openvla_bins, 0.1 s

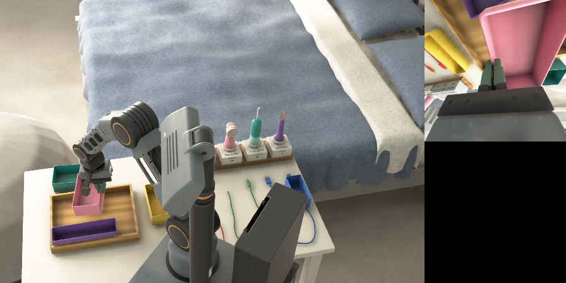R -370 151 1832, 8 71 70, -100 8 3, 2. Base. Camera 2334, 3 -71 -70

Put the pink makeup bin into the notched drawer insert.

112 130 127 128 122 121 1 128 128 128
